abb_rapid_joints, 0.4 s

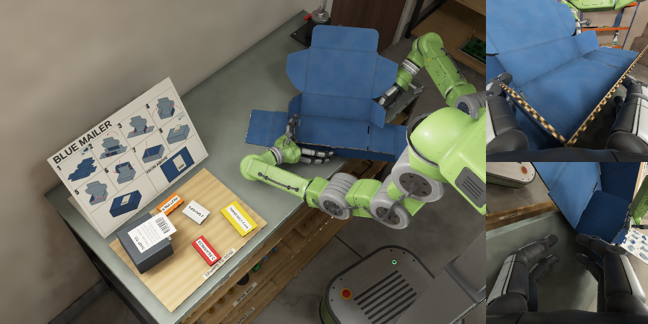R joints 18 0 52 39 103 -142 -48, 494 -148 35, -11 76 -64, -1 64 77, 27, tips 18 -22 147, 18 22 147, -18 21 147, -18 -22 147. L joints 22 7 31 37 124 -132 27, 505 118 38, 7 -98 -17, -100 -7 -5, 126, tips 18 87 138, 18 -88 138, -18 -87 138, -18 87 138. Torso joints 738. Base. Camera -193 823 1338, 47 -29 -83, -53 -85 0
T_ROB_R: MoveAbsJ [18.0,0.3,51.5,38.6,102.6,-141.7,-47.6], vmax, fine, tool0;
T_ROB_R: g_MoveTo 27.4;
T_ROB_R: Set_thumb [18.3,-21.7,146.8];
T_ROB_R: Set_index [18.4,21.7,146.9];
T_ROB_R: Set_middle [-18.4,21.3,146.9];
T_ROB_R: Set_ring [-18.4,-21.7,146.9];
T_ROB_L: MoveAbsJ [22.4,6.9,30.9,37.4,123.6,-132.0,26.9], vmax, fine, tool0;
T_ROB_L: g_MoveTo 126.1;
T_ROB_L: Set_thumb [18.0,87.1,137.8];
T_ROB_L: Set_index [18.4,-87.8,138.1];
T_ROB_L: Set_middle [-18.4,-87.5,138.4];
T_ROB_L: Set_ring [-18.4,87.2,138.4];
Set_torso [738.3];
Set_base [0.0,0.0,0.0];

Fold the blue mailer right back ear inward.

T_ROB_R: MoveAbsJ [23.7,4.3,54.7,33.0,106.4,-148.9,-46.4], vmax, fine, tool0;
T_ROB_R: g_MoveTo 34.5;
T_ROB_R: Set_thumb [18.2,-26.5,146.6];
T_ROB_R: Set_index [18.4,26.6,146.8];
T_ROB_R: Set_middle [-18.4,29.1,146.4];
T_ROB_R: Set_ring [-18.4,-26.5,146.9];
T_ROB_L: MoveAbsJ [22.4,6.7,30.9,37.5,123.6,-131.9,26.9], vmax, fine, tool0;
T_ROB_L: Set_thumb [19.0,86.0,138.9];
T_ROB_L: Set_index [18.4,-87.4,138.2];
T_ROB_L: Set_middle [-18.4,-86.8,139.0];
T_ROB_L: Set_ring [-18.4,86.8,139.1];
Set_base [0.1,0.0,0.0];
